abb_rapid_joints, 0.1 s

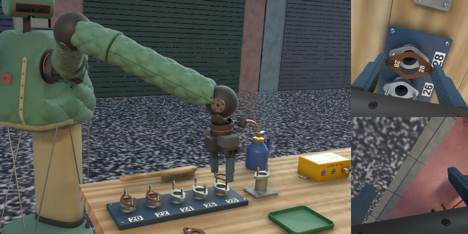R joints 94 19 -64 117 106 -112 102, 538 74 332, 0 0 -100, 0 100 0, 110. L joints 113 31 110 71 -125 -65 -136, 490 1040 75, -7 6 -100, 71 71 -1, 69. Torso joints 565. Camera 1470 1233 454, -92 -32 -22, -34 94 4
T_ROB_R: MoveAbsJ [94.2,19.0,-64.1,117.2,106.4,-112.0,102.3], vmax, fine, tool0;
T_ROB_R: g_MoveTo 110.0;
T_ROB_L: MoveAbsJ [113.3,31.0,109.9,71.4,-124.8,-64.5,-136.2], vmax, fine, tool0;
T_ROB_L: g_MoveTo 68.5;
Set_torso [565.1];

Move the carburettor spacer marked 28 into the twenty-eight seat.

T_ROB_R: MoveAbsJ [94.2,18.9,-64.1,117.2,106.4,-112.0,102.3], vmax, fine, tool0;
T_ROB_L: MoveAbsJ [113.1,31.1,110.1,71.4,-124.7,-64.4,-136.3], vmax, fine, tool0;
T_ROB_L: g_MoveTo 58.0;
